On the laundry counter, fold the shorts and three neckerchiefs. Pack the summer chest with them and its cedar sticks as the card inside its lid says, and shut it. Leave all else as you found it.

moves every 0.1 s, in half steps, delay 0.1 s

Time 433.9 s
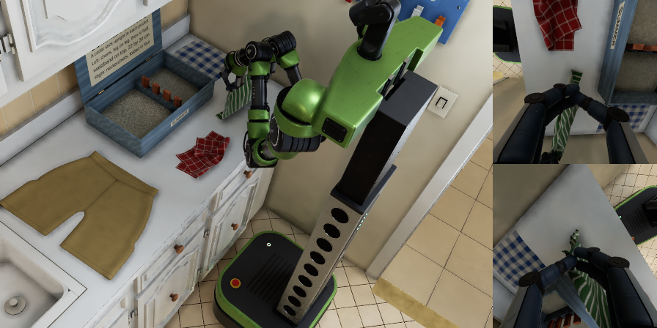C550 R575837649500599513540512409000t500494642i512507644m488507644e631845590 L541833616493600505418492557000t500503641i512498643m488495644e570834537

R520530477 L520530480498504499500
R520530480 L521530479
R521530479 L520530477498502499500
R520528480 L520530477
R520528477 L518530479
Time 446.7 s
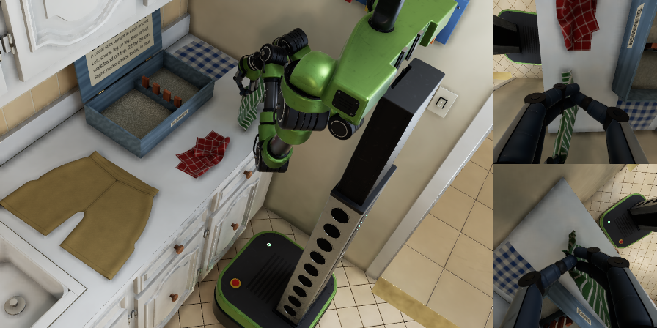C550 R585831645504600509538506408000t500494642i512507644m488507644e645823578 L552830610494600504419493559000t500503641i512498643m488496644e575818523

R481528515 L481526515
R483526517 L481526515
R483526517 L482526514
R483526517 L483526517
R481528515 L483526517
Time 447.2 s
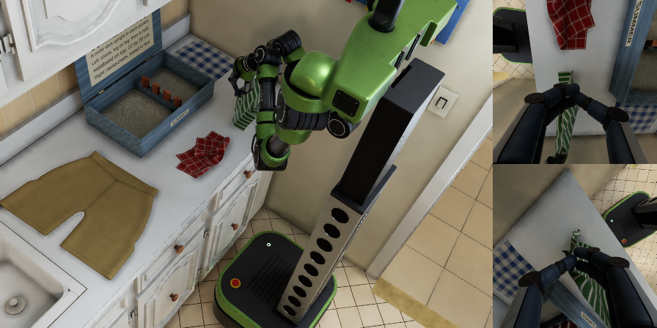C550 R580837649504600509538507408000t500494642i512507644m488507644e644823580 L548835614494600504419493559000t500503641i512498643m488496644e574817524

R481528515 L483526517
R481528515 L482526514
R483526517 L482526514
R483526517 L482526514
R483526517 L483526517
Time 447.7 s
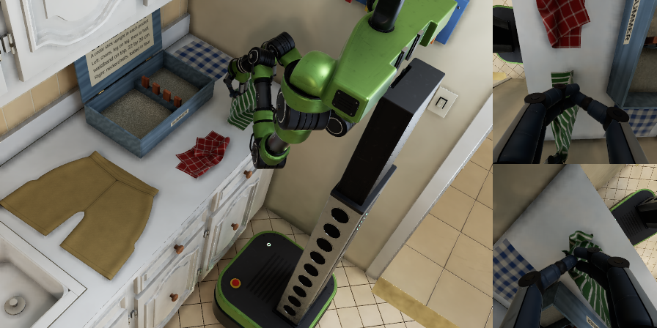C550 R576843653505600509538507408000t500494642i512507644m488507644e641823582 L543841618494600504419493559000t500503641i512498643m488496644e573817526

R481526515 L483526517
R481528515 L483526517
R481526515 L482526514
R481526518 L481526515
R481526518 L481524515
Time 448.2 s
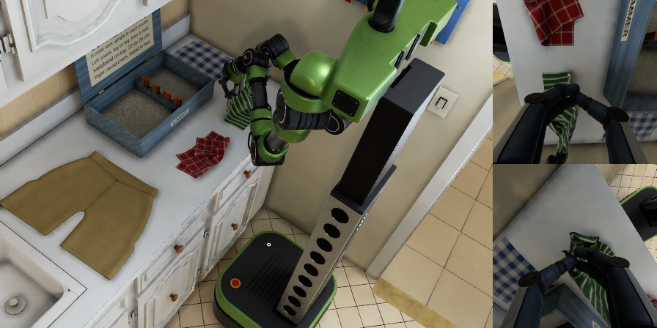C550 R572849656505600509538506408000t500494642i512507644m488507644e638823584 L539847622494600504419493559000t500503641i512498643m488496644e571816528

R483526517 L483524517
R485522514 L487520512
R489516509 L489516509
R493510505
hold
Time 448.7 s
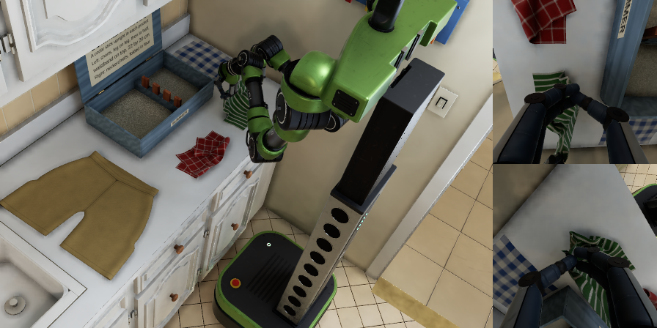C550 R568853660504600509538507408000t500494642i512507644m488507644e636823586 L536851625494600504419493559000t500503641i512498643m488496644e570815530

L501502498
hold
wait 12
R501494498e500494500 L501494498e500494500
R501480498e500480500 L501480498e500478500
R501460498e500462500 L501462498e499462502
